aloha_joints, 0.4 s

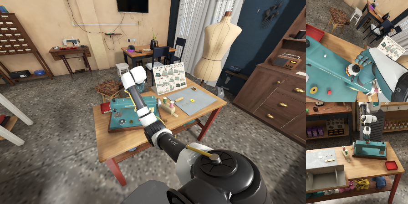R joints 48 12 84 -6 -97 21, 610 -360 251, 0 0 -100, 87 -49 0, 44, tips 15 17 124, 21 76 126, 4 76 125, -12 77 122, -28 79 109. Torso joints 351. Base. Head -39 38. Camera 76 -58 682, 58 -49 -64, -63 -77 2
[0.843, 0.205, 1.472, -0.101, -1.690, 0.365, 0.46, 0.015, 0.017, 0.124, 0.021, 0.076, 0.126, 0.004, 0.076, 0.125, -0.012, 0.077, 0.122, -0.028, 0.079, 0.109, 0.351, 0.000, 0.000, 0.000, -0.686, 0.670]

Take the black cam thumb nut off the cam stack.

[0.846, 0.202, 1.462, -0.109, -1.688, 0.359, 0.21, 0.015, 0.031, 0.124, 0.021, 0.062, 0.125, 0.004, 0.064, 0.125, -0.012, 0.062, 0.122, -0.028, 0.064, 0.109, 0.351, 0.000, 0.000, 0.000, -0.686, 0.670]
